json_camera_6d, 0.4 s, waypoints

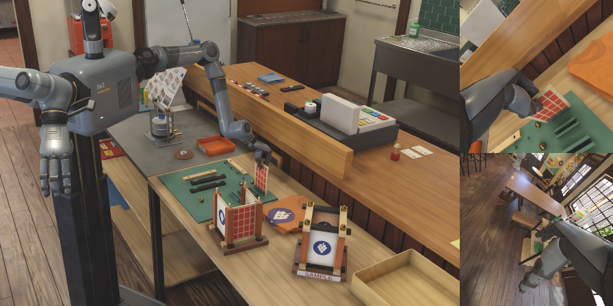R -406 64 1187, -2 90 44, 17 44 -88, 96, tips 17 -13 122, 29 106 123, 6 107 125, -18 107 121. L 144 59 2144, -1 90 45, -90 18 -39, 0, tips 17 -38 123, 24 -55 125, 6 -55 124, -13 -40 61. Base. Camera 1149, 2 -89 -45
{"right": {"position": [-0.406, 0.064, 1.187], "rotation": [0.985, -0.056, 0.162, 0.170, 0.439, -0.882], "gripper": 0.096, "thumb": [0.017, -0.013, 0.122], "index": [0.029, 0.106, 0.123], "middle": [0.006, 0.107, 0.125], "ring": [-0.018, 0.107, 0.121]}, "left": {"position": [0.144, 0.059, 2.144], "rotation": [0.434, 0.407, -0.804, -0.901, 0.182, -0.395], "gripper": 0.000, "thumb": [0.017, -0.038, 0.123], "index": [0.024, -0.055, 0.125], "middle": [0.006, -0.055, 0.124], "ring": [-0.013, -0.040, 0.061]}, "base": [0.000, 0.000, 0.000]}

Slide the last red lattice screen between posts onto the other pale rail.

{"right": {"position": [-0.406, 0.064, 1.187], "rotation": [0.985, -0.056, 0.162, 0.170, 0.439, -0.882], "gripper": 0.096, "thumb": [0.017, -0.013, 0.122], "index": [0.029, 0.106, 0.124], "middle": [0.006, 0.107, 0.125], "ring": [-0.018, 0.107, 0.121]}, "left": {"position": [0.145, 0.055, 2.142], "rotation": [0.434, 0.407, -0.804, -0.901, 0.181, -0.395], "gripper": 0.000, "thumb": [0.020, -0.058, 0.115], "index": [0.023, -0.043, 0.120], "middle": [0.006, -0.047, 0.120], "ring": [-0.013, -0.042, 0.057]}, "base": [0.000, 0.000, 0.000]}
